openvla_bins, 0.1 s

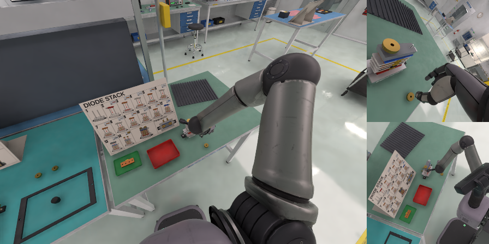R 112 58 675, 0 61 79, 71 -56 43, 21, tips 13 16 104, 13 63 105, 5 37 62, -9 34 55. Base. Head -18 52. Camera 672, 0 -61 -79

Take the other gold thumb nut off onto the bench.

120 116 123 129 148 156 68 128 128 128 128 128 128 128 128 128 128 128 128 128 128 128 128 128
